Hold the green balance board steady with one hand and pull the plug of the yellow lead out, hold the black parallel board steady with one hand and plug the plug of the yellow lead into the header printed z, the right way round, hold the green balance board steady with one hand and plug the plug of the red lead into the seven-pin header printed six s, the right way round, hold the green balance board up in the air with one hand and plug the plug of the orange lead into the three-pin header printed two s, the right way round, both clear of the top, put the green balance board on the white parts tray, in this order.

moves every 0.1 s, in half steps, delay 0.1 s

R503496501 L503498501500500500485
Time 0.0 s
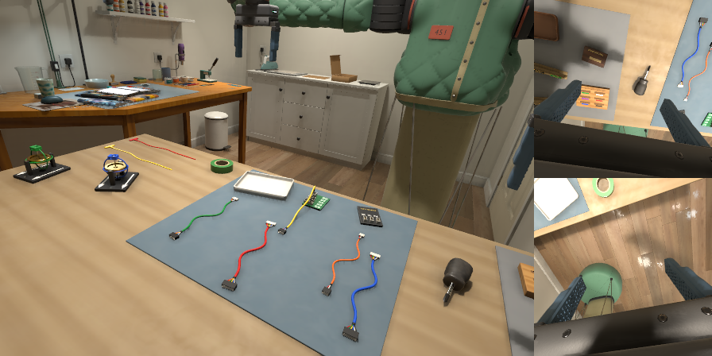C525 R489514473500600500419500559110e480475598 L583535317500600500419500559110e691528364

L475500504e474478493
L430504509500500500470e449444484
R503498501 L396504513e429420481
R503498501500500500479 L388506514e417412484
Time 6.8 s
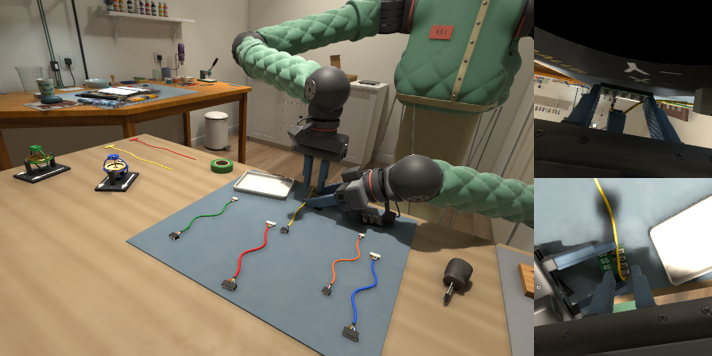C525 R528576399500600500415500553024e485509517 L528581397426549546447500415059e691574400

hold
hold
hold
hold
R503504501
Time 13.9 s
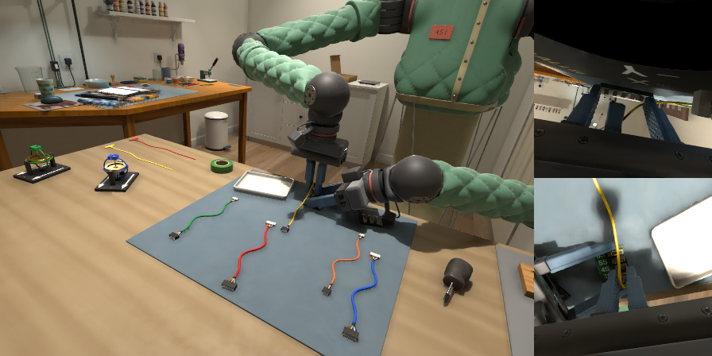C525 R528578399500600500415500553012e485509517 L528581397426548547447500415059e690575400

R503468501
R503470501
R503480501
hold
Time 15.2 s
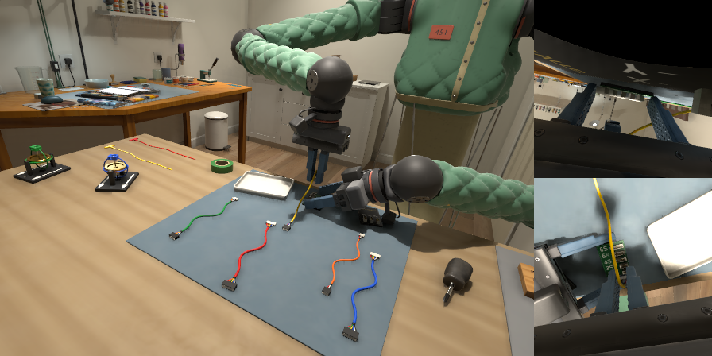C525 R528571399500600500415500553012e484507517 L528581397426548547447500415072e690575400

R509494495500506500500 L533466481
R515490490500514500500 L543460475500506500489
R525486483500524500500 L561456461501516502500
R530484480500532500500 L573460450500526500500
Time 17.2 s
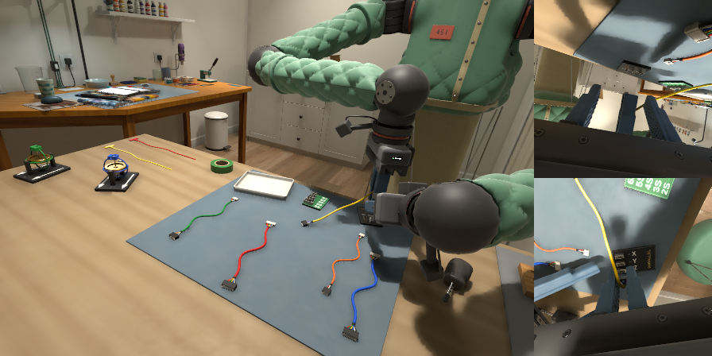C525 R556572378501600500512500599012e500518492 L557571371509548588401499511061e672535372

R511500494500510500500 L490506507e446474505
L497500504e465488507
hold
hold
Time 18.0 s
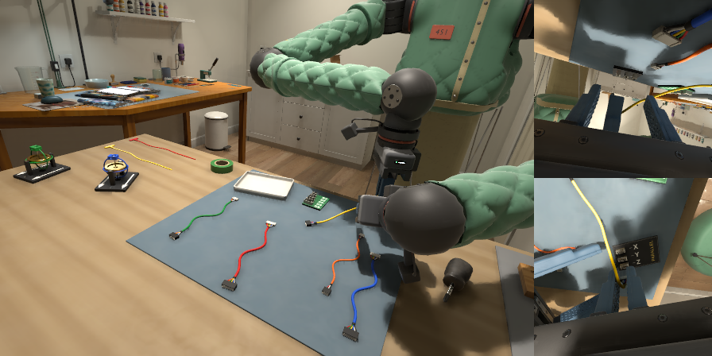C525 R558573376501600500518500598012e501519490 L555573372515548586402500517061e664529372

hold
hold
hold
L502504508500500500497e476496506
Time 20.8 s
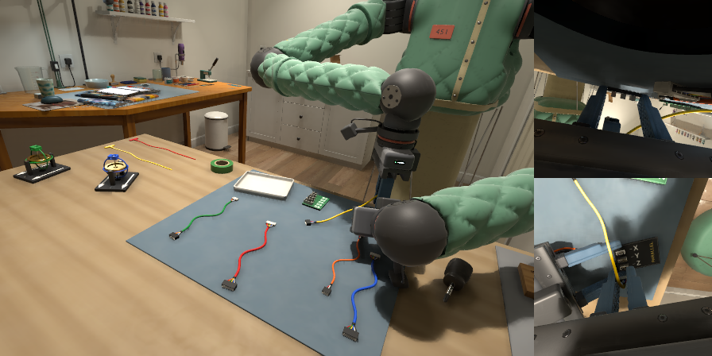C525 R558573377501600500518500598012e502519490 L556581377516547587402500518044e665529371

R503506501501500502500
R503516501503500505500
R503520501
R503514501502500504500
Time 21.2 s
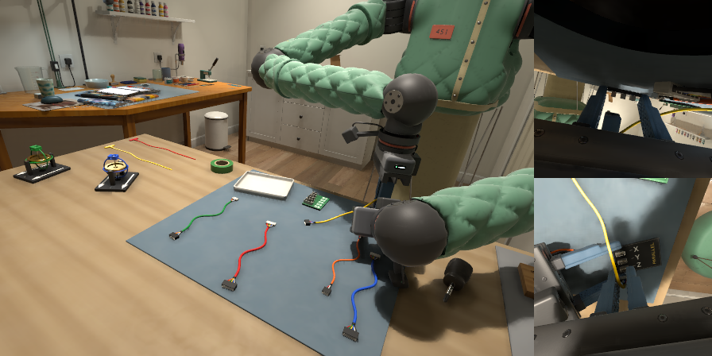C525 R558575377499600501518499598012e502519490 L556581377516547587402500518044e665529371

R502512504
R501508502
hold
hold
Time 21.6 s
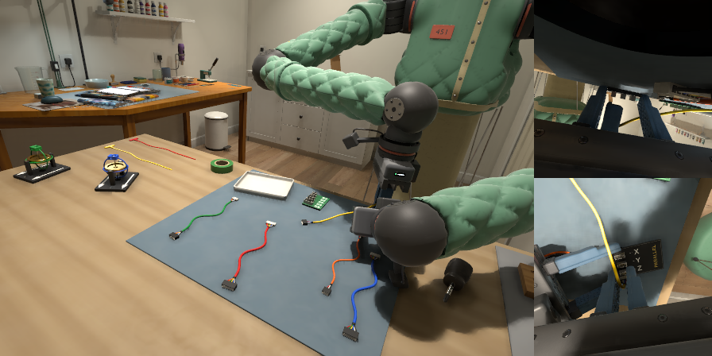C525 R558578377498600502518499598012e503520489 L556581377516547587402500518044e665529372

R501498502
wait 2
R501500502
R501504502
R501506502
R501506502
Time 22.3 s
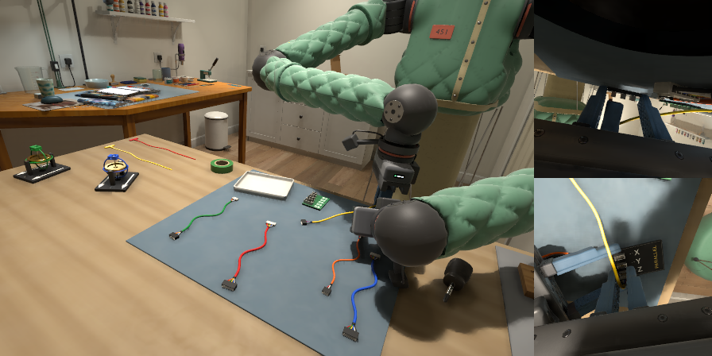C525 R558579377498600502518499598012e503521489 L556581377516547587402500518044e665529371

R501506502
R501506502
hold
hold
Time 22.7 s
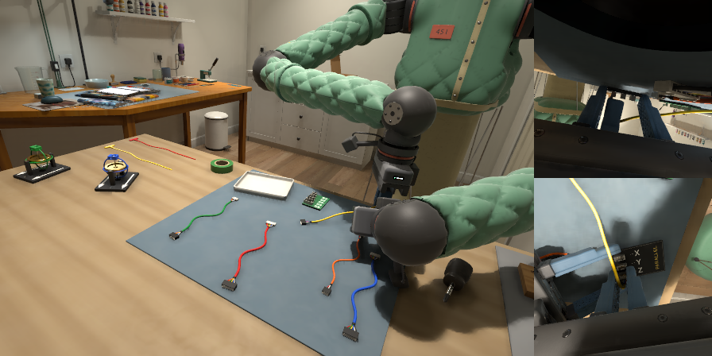C525 R558580377498600501518499598012e503521489 L556581377516548587402500518044e665529371

R501508502
R501510502
R501514502
hold
R501516502
hold
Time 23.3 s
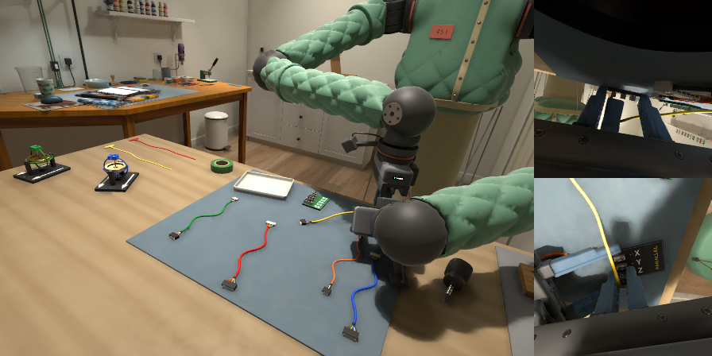C525 R558580377498600501518499598012e503521489 L556581377516547587402500518044e664529372

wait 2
R501506502
R501504502
R501502502
R501498502
hold
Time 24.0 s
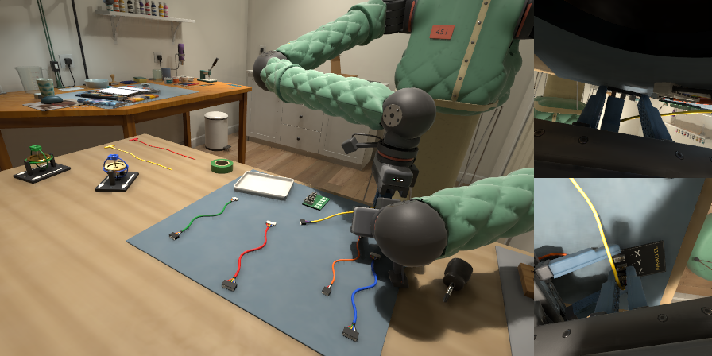C525 R558581377498600501518499598012e503521489 L556581377516547587402500518044e664529372

hold
hold
R501498502500500500510
R501498502500500500506
hold
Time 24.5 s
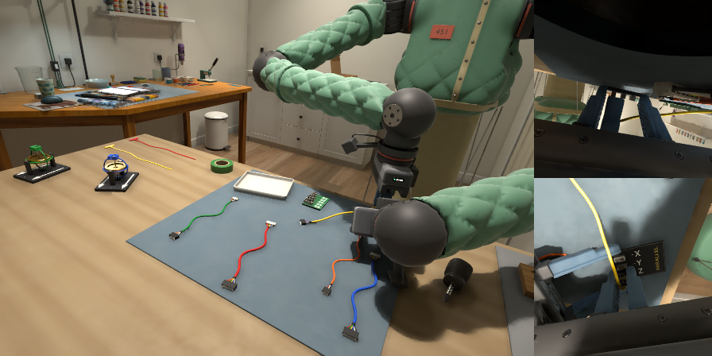C525 R558580377498600502518499598012e503521489 L556581377516547587402500518044e664529372

hold
hold
hold
hold
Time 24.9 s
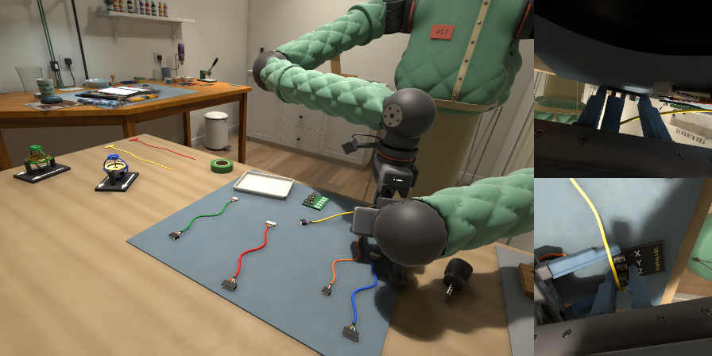C525 R558581377498600502518499598018e503521489 L556581377516547587402500518044e665529371

hold
R501494502
R501490502
hold
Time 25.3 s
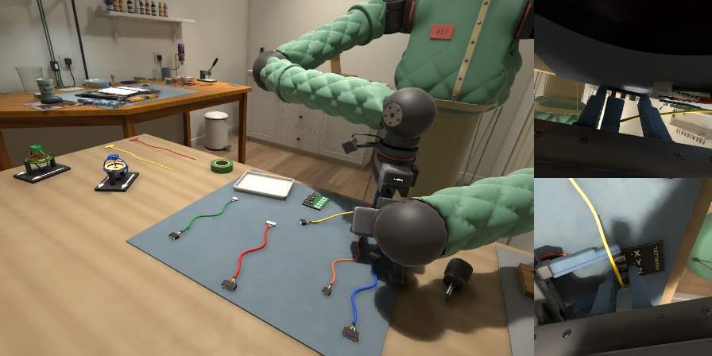C525 R558580377498600502518499598018e503521489 L556581377516547587402500518044e665529371

hold
hold
R501498502500500500483
hold
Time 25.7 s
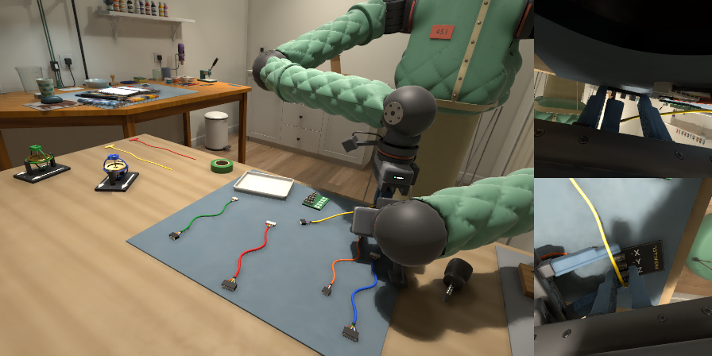C525 R558580377498600502518499598018e503521489 L556581377516547587402500518044e665529371

hold
hold
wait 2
R500498500500500500510
R500498500500500500505
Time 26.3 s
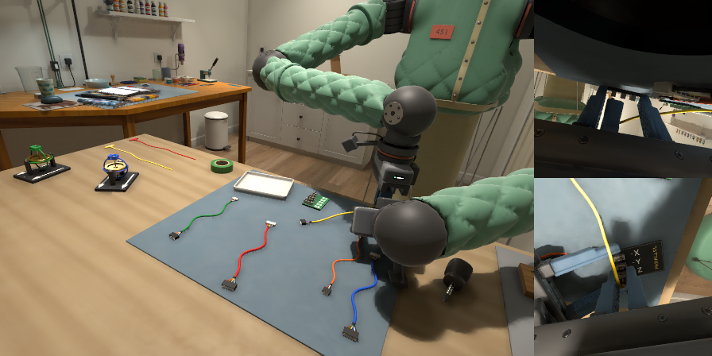C525 R558580377498600502518499598012e503521489 L556581377516547587402500518044e665529371

hold
hold
hold
hold
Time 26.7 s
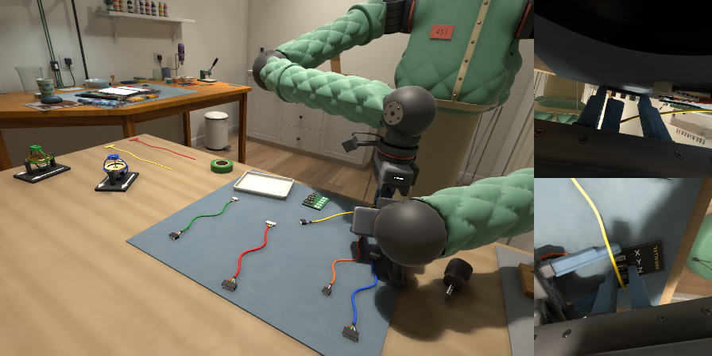C525 R558580377498600502518499598017e503521489 L556581377516547587402500518044e665529371

R501494502
R499490503
R496488502
hold
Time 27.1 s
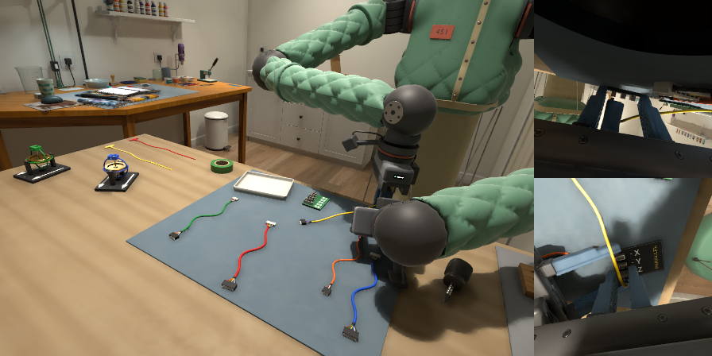C525 R558579377498600502518499598017e503521489 L556581377516547587402500518044e665529371

hold
R501498502500500500484
hold
hold
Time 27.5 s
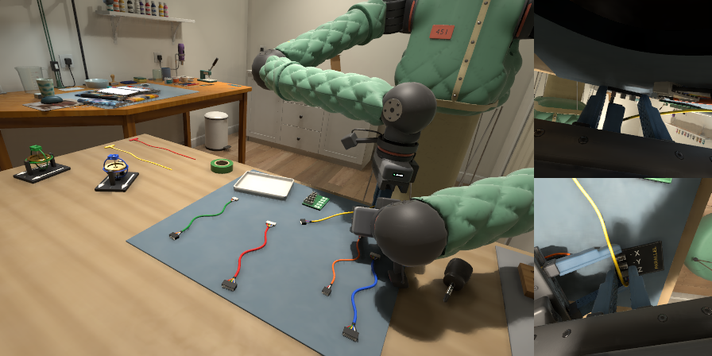C525 R557578377498600502518499598017e503520489 L556581377516547587402500518044e665529371

R501498502
hold
hold
R501492502496500497500
R501486502495500494500
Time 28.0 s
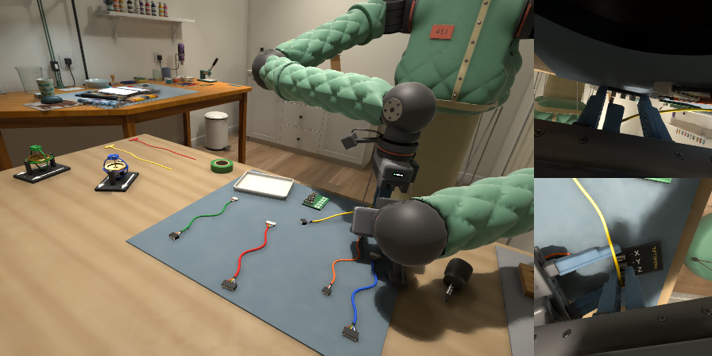C525 R558578377498600502518499598008e503520489 L556581377516547587402500518044e665529371

R501486502494500492500
R501494502496500493500
R501502502
R501504502
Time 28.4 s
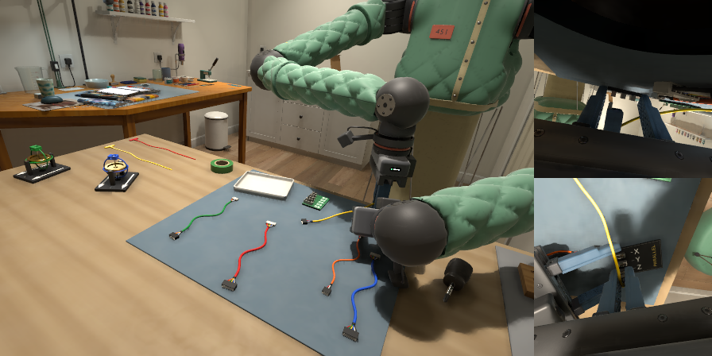C525 R558577377503600498518501598008e501521492 L556581377516547587402500518044e665529371

hold
hold
hold
R502502499
R502504499
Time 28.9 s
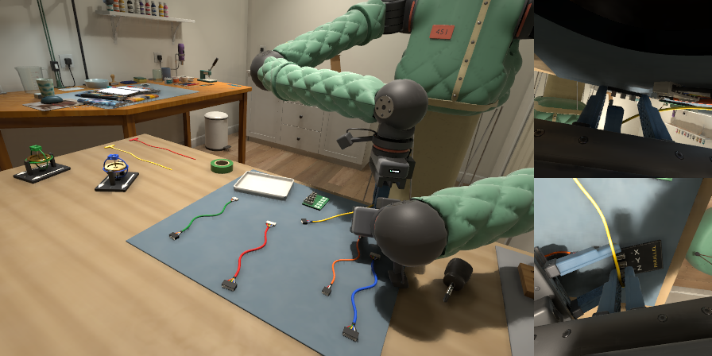C525 R558577377503600498518501598008e501521492 L556581377516547587402500518044e665529371

R500506500
R501506502
R500508500
R500510500
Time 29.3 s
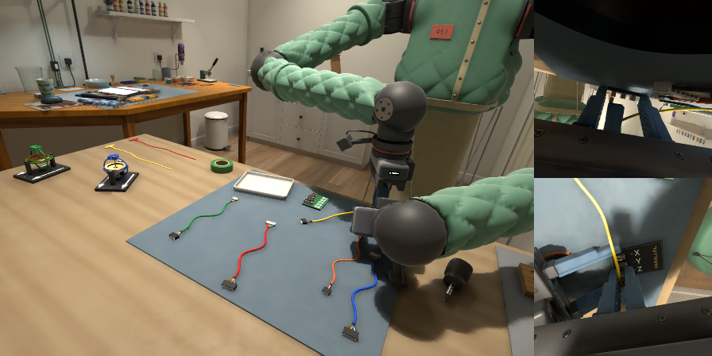C525 R558578377503600498518501598008e502522492 L556581377516547587402500518044e664529372

hold
hold
R500512500
R500516500
R502518499
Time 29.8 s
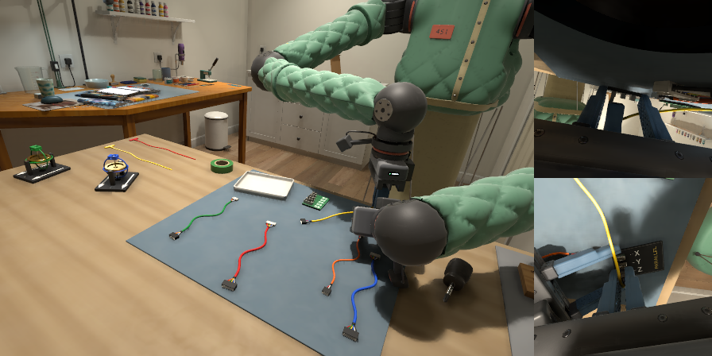C525 R558579377504600498518501598008e502522492 L556581377516547587402500518044e664529372

R502522499
hold
hold
R500520500
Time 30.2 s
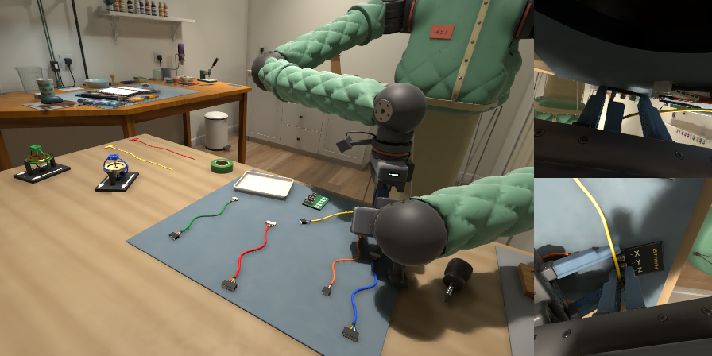C525 R558579377503600498518501598008e502522492 L556581377516547587402500518044e664529372

R500518500
R502516499
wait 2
R502510499
R502506499
R502500499
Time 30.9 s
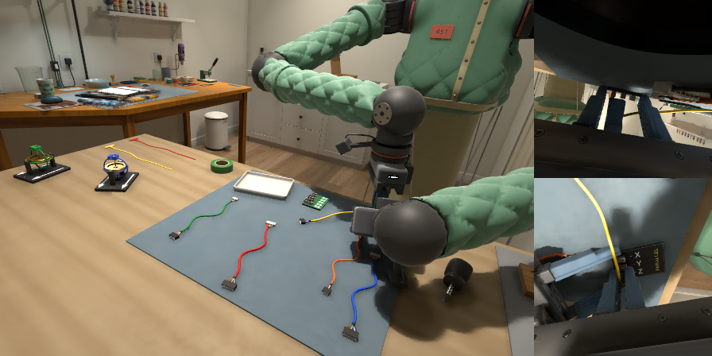C525 R558580377504600499518501598008e502522492 L556581377516547587402500518044e664529372

R502496499
hold
hold
R501496502500500500500
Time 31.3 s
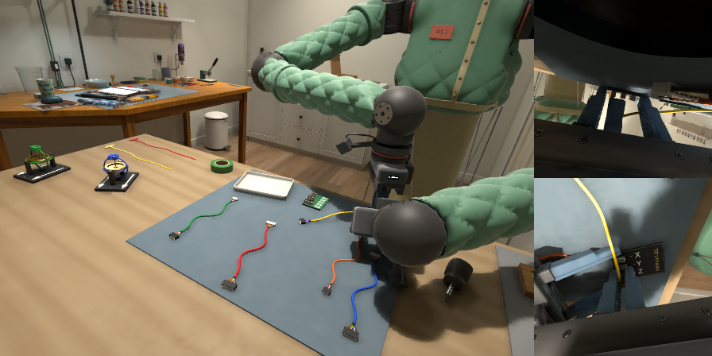C525 R558580377503600499518501598008e502522492 L556581377516547587402500518044e664529372

hold
hold
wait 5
R501498502500500500518 L502502504498500501513
L502498504500500500500
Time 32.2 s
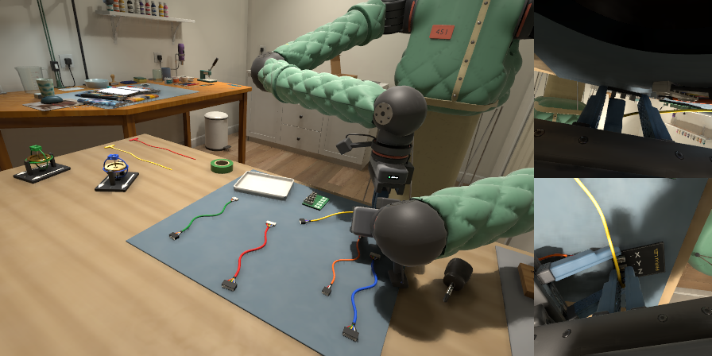C525 R558580377503600499518501598008e502522492 L556581377516547587402500518044e664529371

R503498501
hold
R501496502
hold
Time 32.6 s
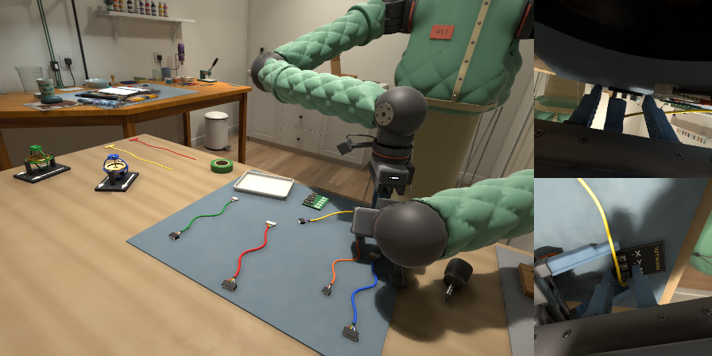C525 R558580377503600499518500598026e502522492 L556581377516547587402500518056e665529371

hold
hold
R501484502
R501470502 L501496502
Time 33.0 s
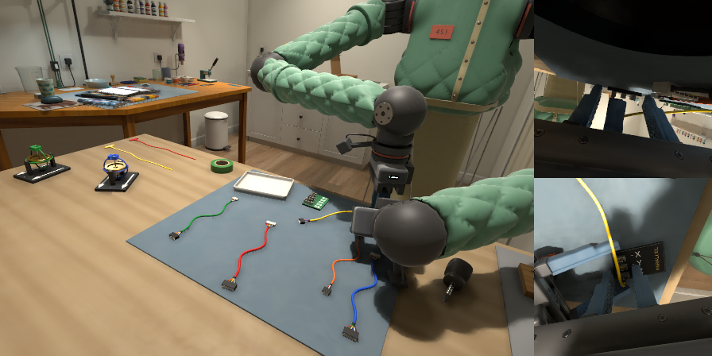C525 R558580377503600499518500598026e502522492 L556581377516547587402500518057e665529371

R499450503 L499490494
R494438505500498500534 L497480481
R479436511499492498500 L495466469498500501500
R459442521501484497540 L495458464495502503472
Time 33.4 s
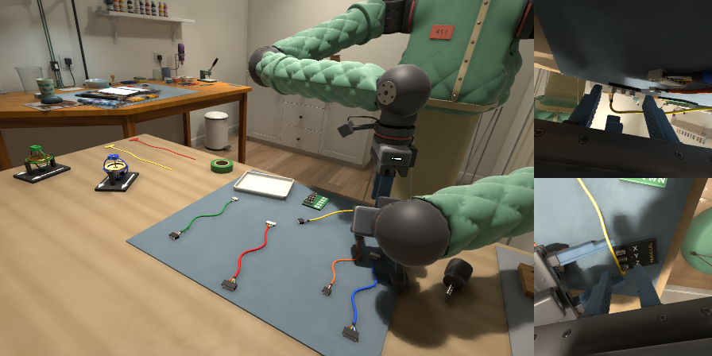C525 R556570377503600499517501599042e500518492 L555579374516547587402500518057e664528371

R433452533502474495529 L496452479482504505500
R416458542503468492500 L496450502471504509500
R403460548504464491500 L490458516463506511500
R403460548503464492500 L482466518461506511500e493458486
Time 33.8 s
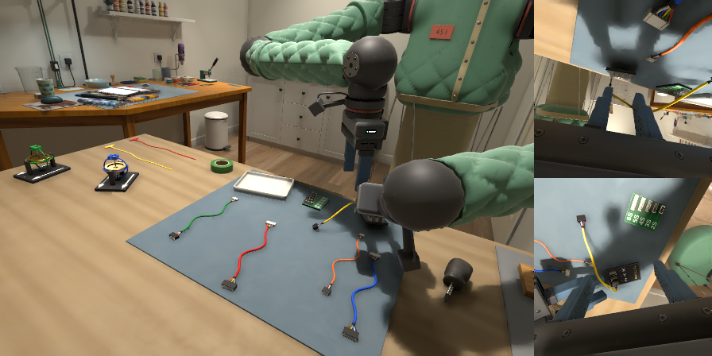C525 R542561384508600501498499600082e493512500 L554570371516560579402499520029e665522368

R402460549503464492500 L468474517461506511500e477456491
R402462549505464493500 L461480511463506511500
R402462546505462493500 L452488512463506511500
R401460547503462492500 L444488509464506512500
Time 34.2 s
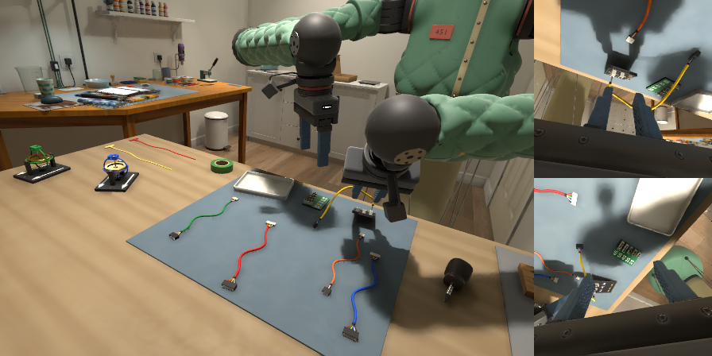C525 R521553394512599506472497596082e486505512 L547566374514580558403498526029e665513364

R405460547503464492500 L438492507464504512500
R405460547503464494500 L432496504463504511500
R404460546503462494500 L422500502461506511500
R402460546503464494500 L414506500461506511500e414470534
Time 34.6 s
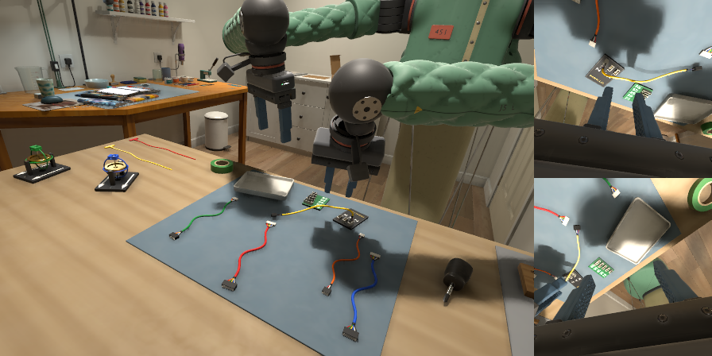C525 R500545403516598512447498585082e481499522 L533565375509593535405498530029e657506365

R410462545503466494500 L404514498463506511500e402474545
R421466539503470494500e494470505 L399518496464506512500e394482553
R442474531503476496500e494462497 L405526495467504510500
R465480519502486499500e498474492 L422528493473502509500
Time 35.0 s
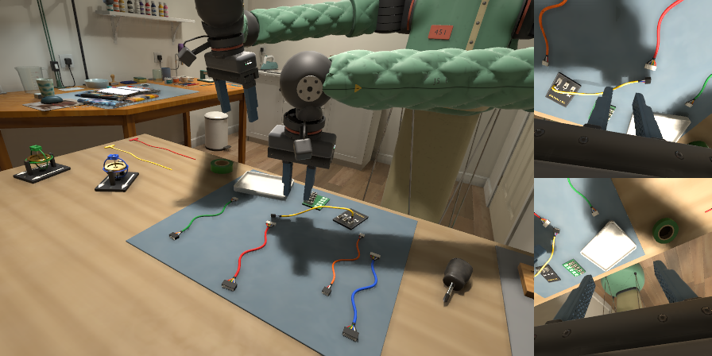C525 R482539411518597518429500570082e478493529 L512569375503599510406499534029e640500372

R487488509500492500500e502492486 L453532497485502506500
Re503502485 L486528498
R504496500 L504518498
hold
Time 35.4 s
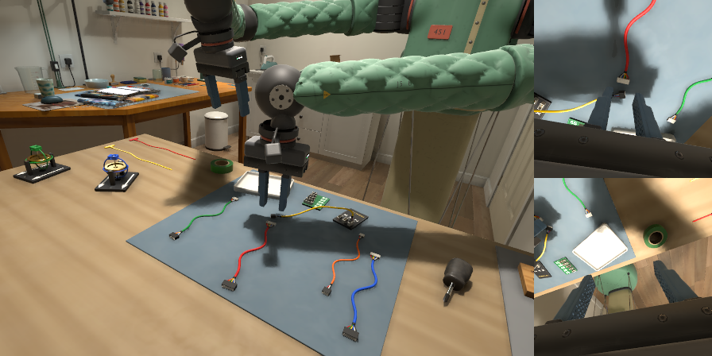C525 R479537413517597519425501566082e477488530 L504575374500600500406500535029e630500379

hold
L504498503
R503496501
R503496501 L503498501
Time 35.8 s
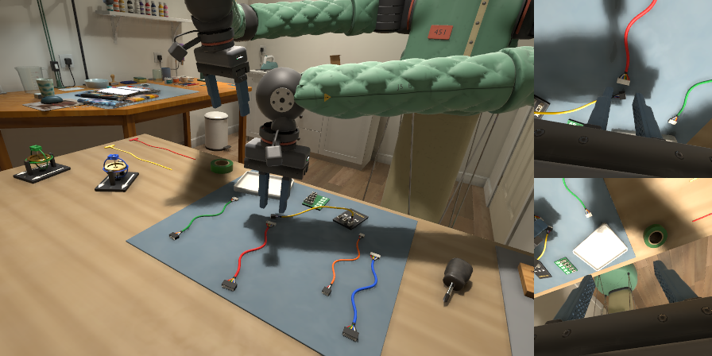C525 R479537413517597519425500567082e477488530 L504576374500600500406500535029e630501379

R504496500 L504496498
R506496499
L506496499
hold
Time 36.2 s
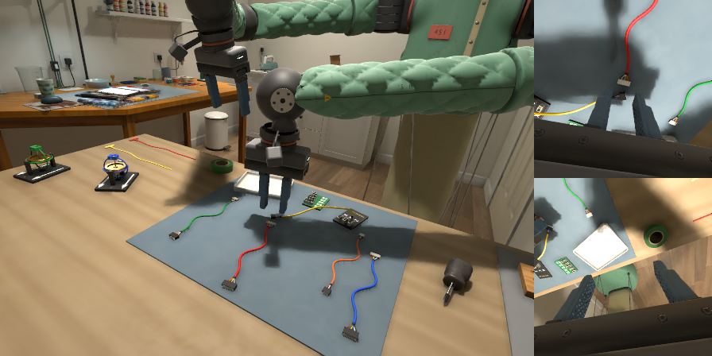C525 R479537413517597519425500567082e477488530 L504576374500600500406500535029e630501379

hold
hold
hold
hold
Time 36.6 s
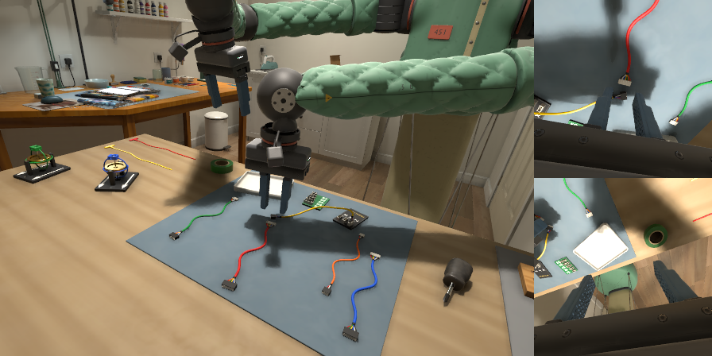C525 R479537413517597519425500567082e477488530 L504576374500600500406500535029e631501378

hold
hold
hold
L510486502500500500505
